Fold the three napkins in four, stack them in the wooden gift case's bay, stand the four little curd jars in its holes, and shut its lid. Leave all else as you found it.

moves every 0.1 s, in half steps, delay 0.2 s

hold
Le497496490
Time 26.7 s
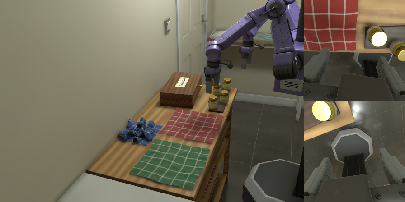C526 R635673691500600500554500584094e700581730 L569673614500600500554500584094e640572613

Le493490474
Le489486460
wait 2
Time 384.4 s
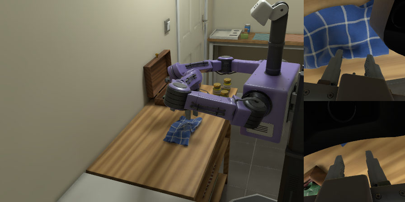C526 R520698609497600498427496432044e594653652 L539698586497600497574504568045e516628507

R528534493500460500500e516532512 L544534542502458499500
R528540496502464499500e514536508 L537542539502462499500
R523538496502470499500e512536505 L528540530502470499500
R519532497502476499500 L522534522502476499500
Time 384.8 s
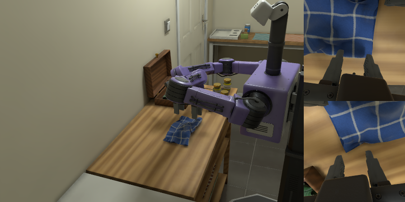C526 R524702608498600497444497417044e596656653 L546702593498600497556503583042e518626517

R512522498500484500500 L514522513
hold
hold
L501500502
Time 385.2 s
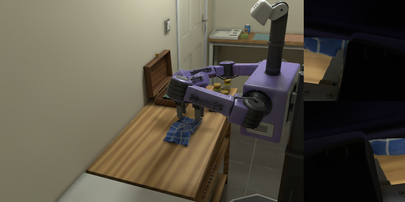C526 R527707608499600497456497410044e598662654 L550707596499600498545503589042e519628524

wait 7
R500504500 L500504500
R500508500 L499510498
R499514498 L497516499500498500500
R501516497 L497520499e497516502
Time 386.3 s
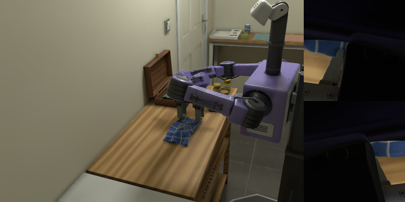C526 R527708608499600497456497410044e598662654 L550708596499600498545502590042e519628524

R501518497 L498518501
R501516497 L500516500
L500512500
hold
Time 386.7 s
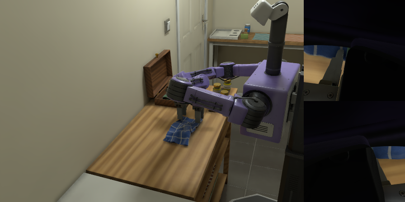C526 R527710607499600497456497410044e598663654 L550710596499600498544502590042e519630524

L500506500
R500502500500500500497 L500502500500500500500
R500500500500500500496
hold
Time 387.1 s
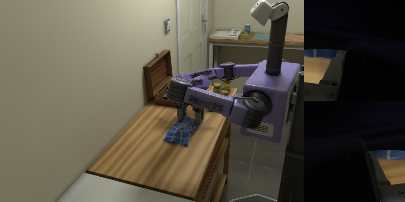C526 R527711607499600497456497410043e598664654 L550712596499600498544502590042e519630524

R500500500500500500503
hold
R500500500
hold
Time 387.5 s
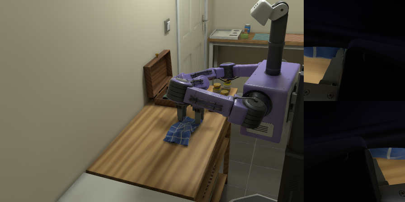C526 R527711607499600497456497410043e598664654 L550712596499600498544503590042e519630524

hold
R500502500 L500502500
R500504500 L500504500
R500508500 L500508500
R500510500 L500508500
R500510500 L500510500
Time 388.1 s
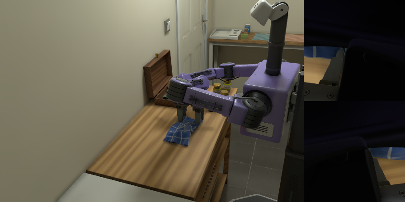C526 R527712607499600497456497410043e598664654 L550712596499600498544503590042e519631524

R500510500 L500510500
R500510500 L500510500
R500512500 L500510500
hold
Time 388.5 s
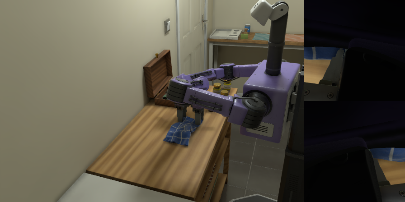C526 R527713607499600497456497410043e598664654 L550713596499600498544503590042e519631525

L500508500
R500510500
hold
R500508500
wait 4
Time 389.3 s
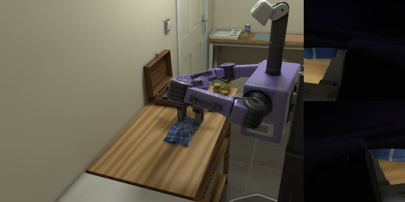C526 R527713607498600497456497410043e598664654 L550713596499600498544503590042e519631525

R500508500498500501500 L500506500497500499500
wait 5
L499508498
hold
R499508498499500498494 L499508498498500501497
R498508497 L498506497
R497510495497500499490 L497506495498500501494
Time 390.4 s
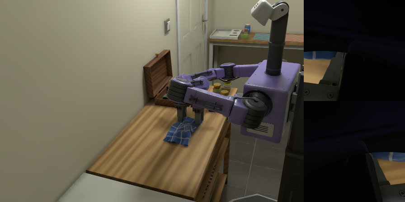C526 R527713607498600497456497410043e598664654 L550713596499600497544503590042e519631525

R496508493498500501496 L496508493
R497508495498500501497 L495508491497500499492
R496510493 L494508490
R494508494498500501495 L495508491497500499497
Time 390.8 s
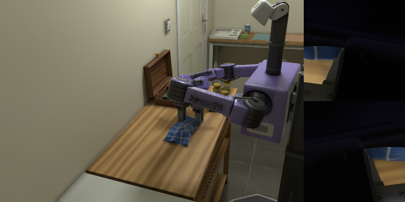C526 R527713607498600496456496410033e598664654 L550713596498600497543503590028e519630525

R494508494 L495508491
R494508494500500500495 L495508491498500501496
R493508492498500501500 L495508491
R496508493498500501497 L496508493498500501496
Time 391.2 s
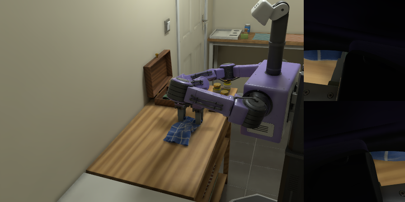C526 R527713606498600496456495410025e598665654 L549713595498600496543504590024e519630524

R496508493 L496508493
R497508495498500501495 L496508493497500499495
R496508493497500499500 L495508491496500500500
R496508493497500499495 L495506491496500500497
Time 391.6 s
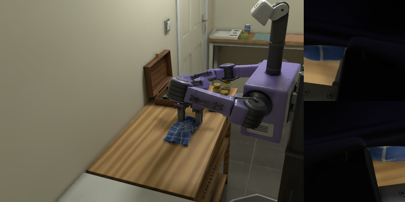C526 R526713605497600495456494410014e598665653 L549713594497600496543505590012e519630524

R495508491496500500500 L493508492496500500500
L493508492496500500494
R496508493 L493508492497500502494
R496508493500500500494 L495508491498500501495
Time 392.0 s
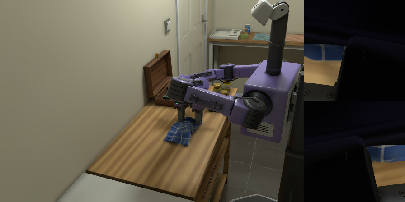C526 R526713604497600493456493410012e597665653 L549713593497600494543507590011e519629524

R495508491500500500494 L495508491498500501495
R496510493500500500495 L495506491
R495510496500500500495
L495508496
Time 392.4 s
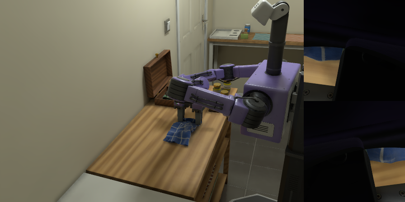C526 R525713603496600493456492411009e597665653 L548713593496600493543508590009e519629524

L496508497
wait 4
R498504497501500497500 L495500496
R498494497 L494492494500500500500
R496482493 L495478491502500499500
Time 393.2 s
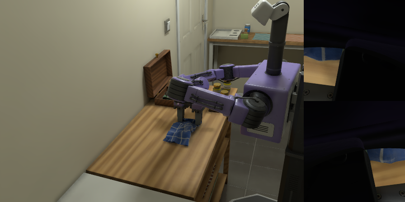C526 R525713603496600493456491410009e597665653 L548713592496600493544508590009e519629523

R496470493501500497500 L495466491
R496458489 L496454489502502499500e500478475
R496450489501502497500 L495448487e501474472
R494444485501502497500 L494444485501502502500e500472468
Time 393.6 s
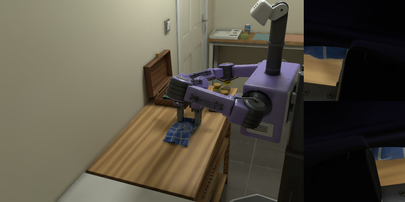C526 R524710602497600493456492410004e595662652 L547710591497600494544507590008e519626521

R494442485501502497500 L493442483501502502500e501472470
R493442483500502496490 L492442482501504502500
R493442483498502497500e485468485 L492442482501504502500
R494446485 L493448483
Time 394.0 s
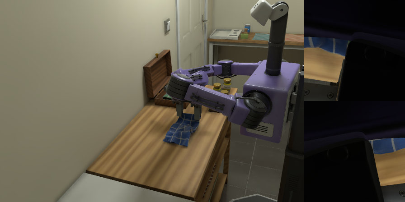C526 R524701600499600493455493411004e593656650 L546701588496600495545507589008e519622516

R493452488499502498500 L494452485499502503500
R494460490499502498500 L495460487499502503500
R495468491 L497468490
R497480495 L499480494
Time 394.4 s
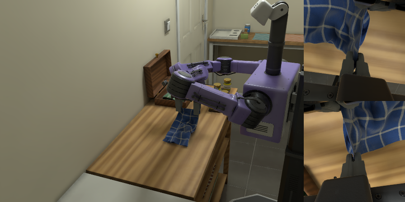C526 R523694598500600493454493411004e591652649 L545693586495600495546507589008e520618512

hold
hold
hold
hold
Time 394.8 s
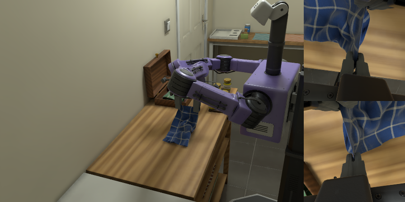C526 R522690597501600492454494412004e590649647 L544689585494600495547507588008e521616510

R500490500500504500500 L499490498500502500500
R500478500498506501500 L497480495501506502500e500498488
R501462497498508501500 L495462491501508502500e504492482
R501448497498512501500 L496450489501512502500e506486478
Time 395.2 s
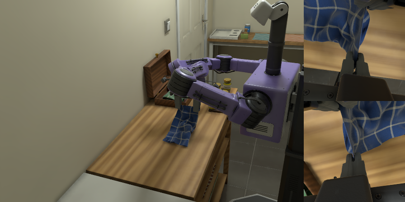C526 R522688597500600492452493412004e590648647 L544688585494600495547507588008e521615510

R501436497498514501500 L495436487499514503500e510478476
R501426497498516501500 L494428485499516503500e511474475
R501422497498518501500 L493422483499518503500e513472474
R503420496497518499500 L494420485499518503500e516472475
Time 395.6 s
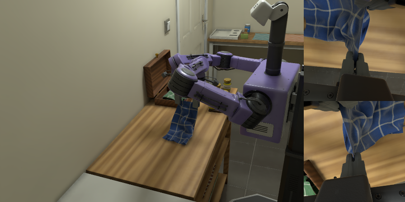C526 R522679596499600491447492416004e590642647 L543679583492600496553508584008e522613506

R504420500497520499500 L493420488497520504500e516472480
R506420506497520502500 L493420492497520504500
R508420514497522502500 L495422498497522504500
R512422521497524502500e518454508 L497424506499524503500
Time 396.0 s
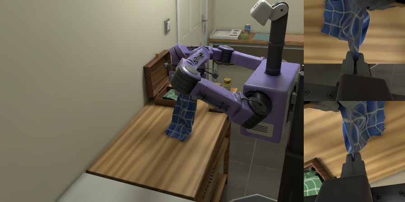C526 R522667596498599490438491422004e591634647 L542667581490599496562509578008e524608502

R515426531498526501500 L501428513499526503500
R519430538498528501500 L500432521499528503500
R521436546498530501500 L502436529499530503500e512484525
R524442551496530500500 L504442537499530503500e509488534
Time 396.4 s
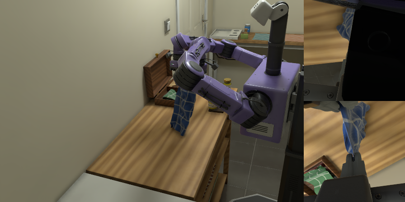C526 R525655600496599489428489431004e595626648 L542655582488599497572510569008e527604502

R527450556496530500500 L507450542499530503500e511492540
R528456560497530499500 L507456546499530503500e511492544
R531460565498530501500 L508462548499530503500e512494546
R532462567498530501500 L508464551499530503500e513496548
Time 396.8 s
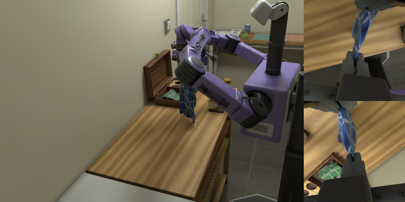C526 R528646608493599488418488444004e601621653 L542646588487599499582512556008e529602508

R533466568499530503500 L509468554502530503500e512498551
R535470567499530503500 L510472556502530503500e512502551
R536474569499532503500 L511476558503532505500e510504551
R538478568499534503500 L512478559503532505500e511508553
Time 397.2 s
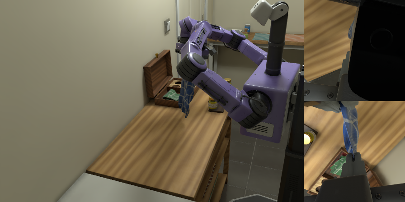C526 R534641619490599489410486458004e609618659 L544641596485599501590513542008e531602516

R540480567499534503500 L513482561503534505500
R541484566499534503500 L514484563503534505500
R541488566500534504500 L514488563503536505500
R543492565500534504500e560506531 L514490563506536506500
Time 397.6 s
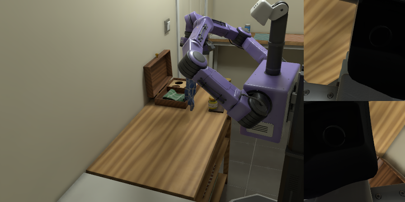C526 R540638630486599490404484476004e619617664 L546638606483598505596515525008e533603525

R542494564500534504500 L514492563506536506500
R544498563500534504500 L514496563506536506500e510526551
R544500563500534504500 L514498563506536506500e510530551
R546502562500534504500 L514500563506536506500e510532551
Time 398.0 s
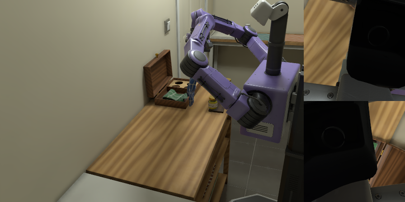C526 R546636640482598493402481494004e628618669 L548636616482598511598518507009e535605533

R546500562501534506500 L517500564506534506500e514530550
R546500562501534506500 L517502564506534506500
R546502562501534506500 L516502562506534506500
R546502562500534504500 L516502562506536506500
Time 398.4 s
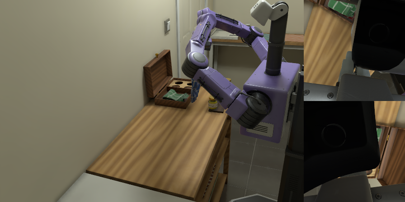C526 R554637650478597497403478512004e638620672 L551636626481597516597521488009e537610541

R542502559502534503500 L514502558506534506500
R539502554502530503500 L514500554506532506500
R533502543502526503500 L511502544505526504500e517522531
R526500534502520503500 L509500534505520504500e513522527
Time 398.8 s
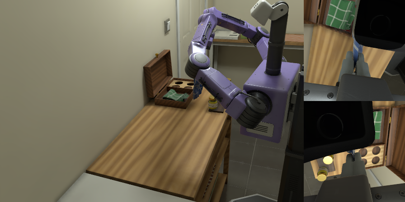C526 R560637659475597502407476529004e647621674 L553637636482596522593524471009e541614548

R516500521501512502500 L506500519e506514515
L503500510
R502500503
L500500500
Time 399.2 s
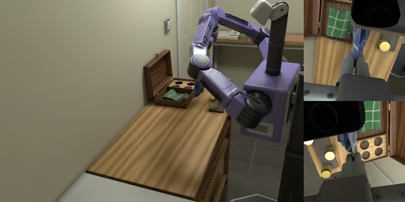C526 R564637663474596505411474536004e651622674 L554637640482595526589526464009e543616551

hold
hold
hold
hold
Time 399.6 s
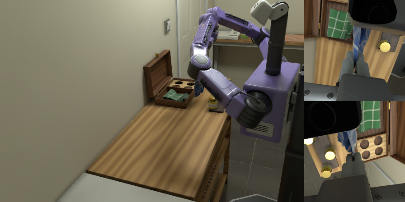C526 R564637663474596505411474537004e652622674 L554637640482595526589526464009e543616551

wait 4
R497506499 L499506498
R496512497 L496514497
R491524496e496516505 L491524496
R488532495 L486534496
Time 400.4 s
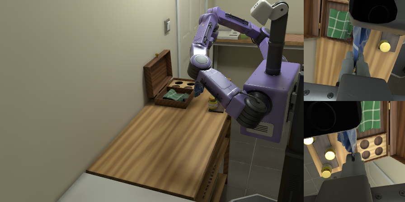C526 R564637663474596505411474537004e652623674 L554637640482595526589526464009e543616551

R481540495 L481540495
R475542496501500502500 L476544497
R466540501 L469540501
R460534506503500505500 L460536506501500502500
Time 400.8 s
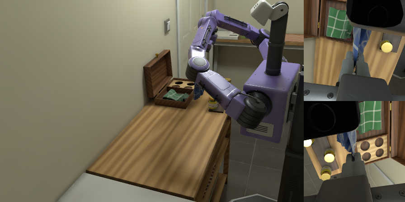C526 R562642663474596505411474537004e651625675 L552642640482595526589527464009e540619550

R455526514 L454526512503500505500e486526499
R451520518502500508500 L450520516504500507500e490526503
R447514520502500508500 L449514519504500507500e494522506
R447512520503502510500 L447514520504500507500e498518508
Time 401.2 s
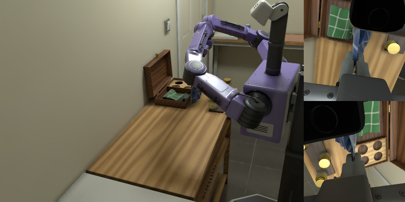C526 R556648663473596506411473536004e648627675 L547648640482595526589527464009e537622549

R447512520505500509500 L447512520502500508500e500516504
R447512520505500509500 L447514520503500510500e501516506
R447514520503500510500 L447514520503500510500e501516506
R447516520503500510500 L447516520505500509500
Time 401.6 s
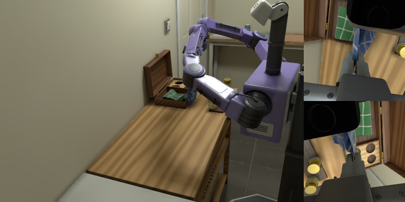C526 R548650667469595507412468536004e643627675 L539650643478594528588531464009e536626550

R450518521503500510500 L447518520505500509500
R450520521504500511500 L450520521506500510500
R450520521504500511500e475520500 L449522519504500511500
R450522521505502513500 L451522518504500511500
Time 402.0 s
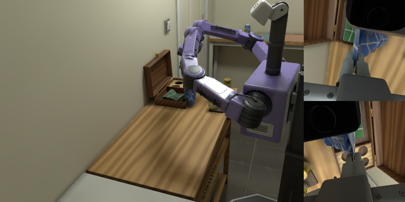C526 R540652670465593509414464535004e638629675 L531652647474592530586536465009e537628551

R452524520507502512500 L451524518504500511500
R452526520507500512500 L452524520505500513500e500518504
R451526518505500513500 L452526520505500513500e500522504
R452526520505500513500 L453526519505500513500e500522504
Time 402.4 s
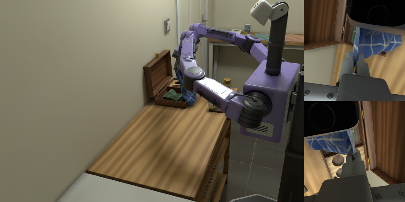C526 R531656674458590511417457535004e633632675 L522656650468589532584542466009e537631552

R453528519505500513500 L453528519505500513500e500520504
R453530519506500515500 L453530519506500515500e498518501
R455530518506500515500 L452530517506500515500e497520499
R455530518506500515500 L454530516508500514500
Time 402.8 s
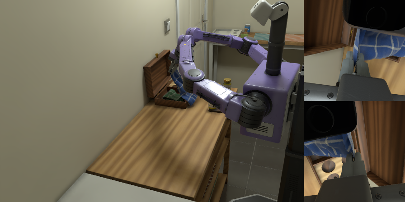C526 R523661677452587514420451533004e630635675 L514661654462586534581549467009e537634553

R459528516505500513500 L457528517507500512500
R460526515505500513500 L460526515505500513500
R468522513504500511500 L468522513
R475516509 L475516509502500508500
